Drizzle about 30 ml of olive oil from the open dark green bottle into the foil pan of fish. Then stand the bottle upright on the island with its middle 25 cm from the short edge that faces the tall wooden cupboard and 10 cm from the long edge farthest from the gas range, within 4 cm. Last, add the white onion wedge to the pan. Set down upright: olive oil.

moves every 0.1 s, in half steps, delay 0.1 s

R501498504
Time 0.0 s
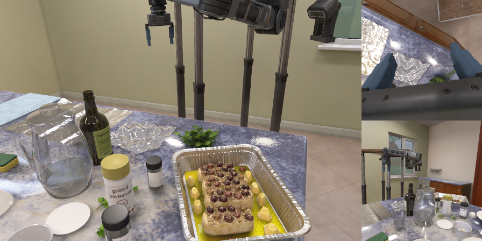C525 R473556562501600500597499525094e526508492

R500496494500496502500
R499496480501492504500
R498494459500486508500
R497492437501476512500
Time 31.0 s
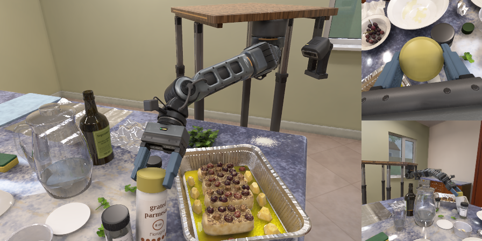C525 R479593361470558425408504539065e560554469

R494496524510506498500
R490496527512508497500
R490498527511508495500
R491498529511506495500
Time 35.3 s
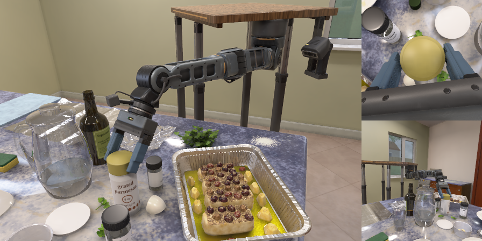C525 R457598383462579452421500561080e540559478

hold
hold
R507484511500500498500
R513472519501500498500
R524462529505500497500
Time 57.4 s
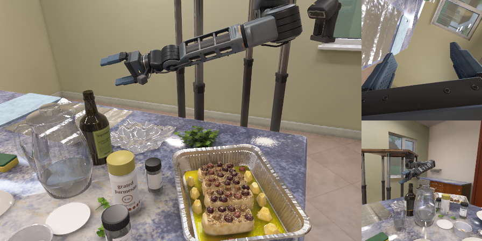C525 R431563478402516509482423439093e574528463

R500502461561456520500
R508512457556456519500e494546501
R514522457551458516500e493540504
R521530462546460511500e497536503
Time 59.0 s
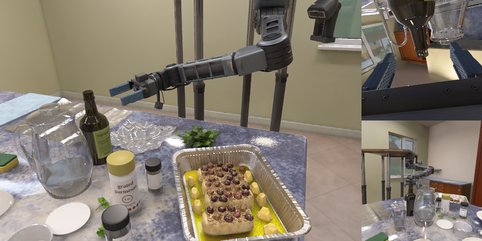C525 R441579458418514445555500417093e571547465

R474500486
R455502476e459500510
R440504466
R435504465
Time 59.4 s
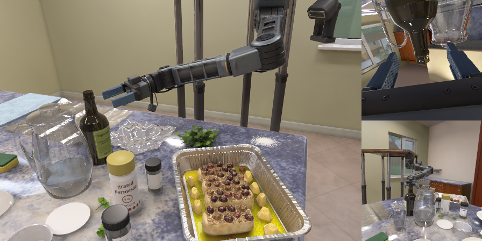C525 R431581453418514445556501417075e564547467

R442504467500500500490e449506519
R452504473e453502518
R461502477
R471502483
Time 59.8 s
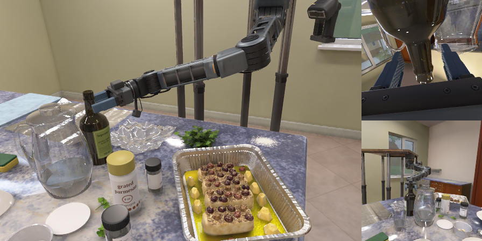C525 R420582445418514445556501417065e554549471

R478500487
R488498495
hold
hold
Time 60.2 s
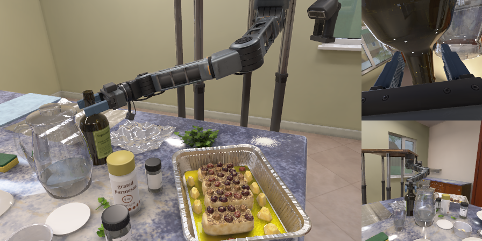C525 R416583443418514445555501417065e551550472

R500496502498500500460
R500496502498500500460
R501496504500500500460
hold
R502494501500500500460
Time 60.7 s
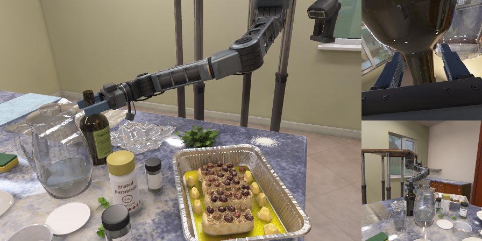C525 R416583443418514445555500417057e551550472

R502496501500500500460
R500496502500500500460
R500496502500500500490
R502496501500500500490
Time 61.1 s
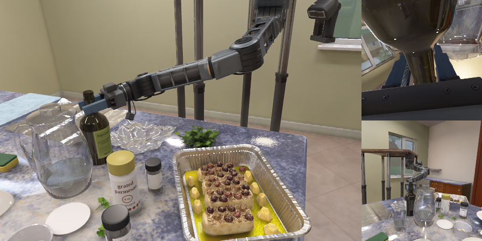C525 R416583443418514445555500417041e551550472

R502496501500500500490
hold
hold
hold
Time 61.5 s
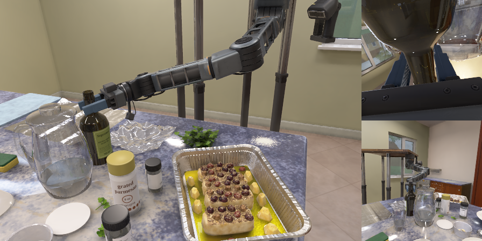C525 R416583443418514445555500417041e551550472

hold
R503482503
R502462501e500470494
R510434498505500505500e516460488
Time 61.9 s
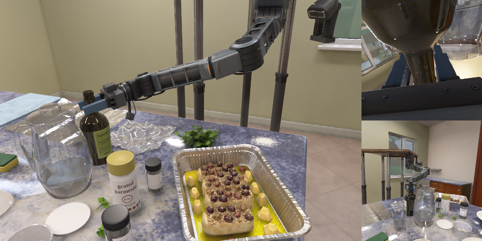C525 R417582443418514445555501417041e551547472

R518414491513500511500e529462483
R532408482521502517500e544464477
R542416477526504520500e558480475
R559436471528504522500e574500475
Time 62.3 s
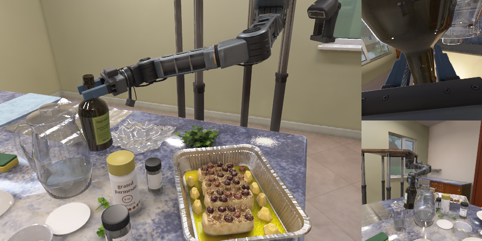C525 R421565440416513448554517417041e561540467

R570462466528504522500e581514478
R581484461528502522500e588532482
R587498460530504519500e594540487
R593506458532504521500e599546494
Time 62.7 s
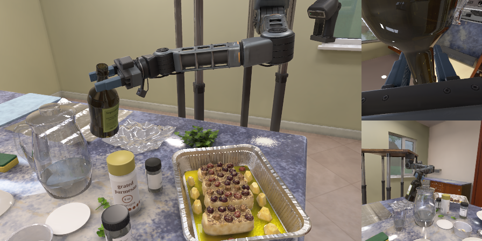C525 R437559432413512453547543423041e581546463

R595508458532504521500e597548500
R593512460532504521500e595548507
R591514461532504521500e585544512
R586518464532504519500
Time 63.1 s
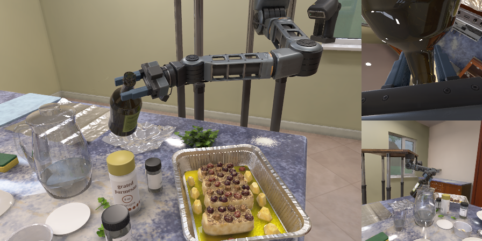C525 R457562422410509458537566435041e601555464

R584522465533504518500
R580528467533504518500
R577532470535504518500
R572536476535504518500
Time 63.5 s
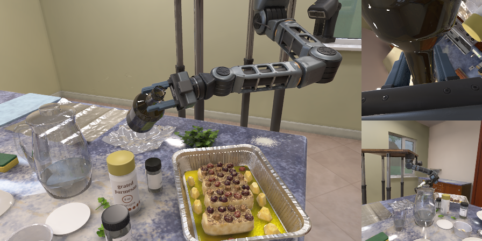C525 R476569414407507464525584452041e616561467

R570538476535504518500
R567542479535504516500
R565544480535504516500
R564546482537504515500
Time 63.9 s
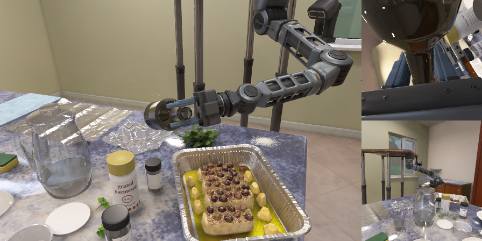C525 R491579408405504469513596475041e626563471

R564546482537504515500
R556540484533504515500e519508510
R548534486528504514500e513510509
R535524491523502509500e507506504
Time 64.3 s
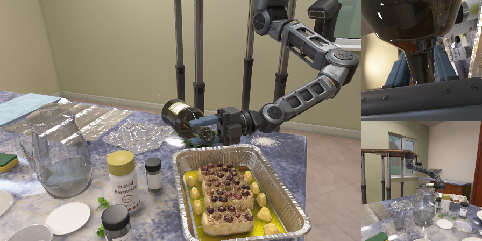C525 R505589404404501473502600498041e630565473

R523514494516500506500e505502503
R510504498509500504500
hold
R499494502
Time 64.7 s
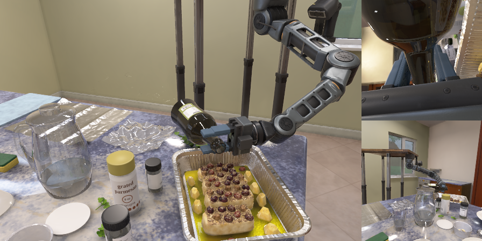C525 R509593403403500474499600506041e631565473

hold
hold
hold
R499494502
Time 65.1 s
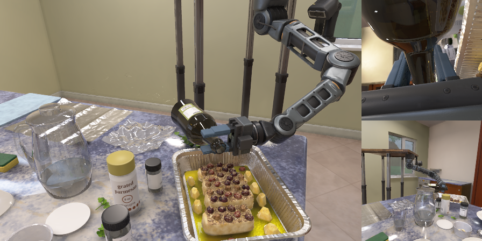C525 R509593403403500474499600506041e631565473

R497494503
hold
hold
hold
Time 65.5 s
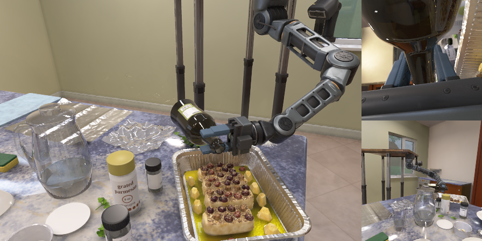C525 R509593403403500474499600505041e631565473

hold
hold
hold
hold
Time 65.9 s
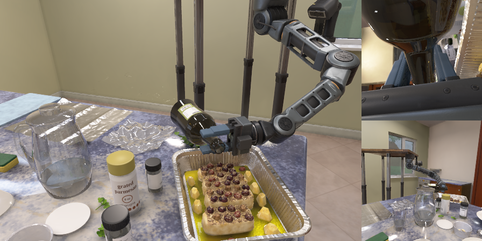C525 R509593403403500474499600505041e631565473

hold
hold
hold
hold
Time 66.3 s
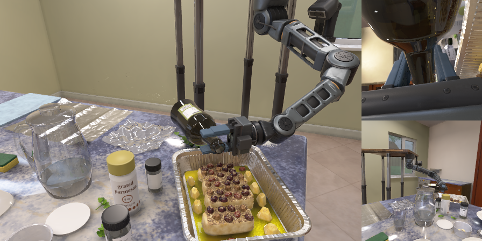C525 R509593403403500474499600505041e631565473

hold
hold
hold
hold
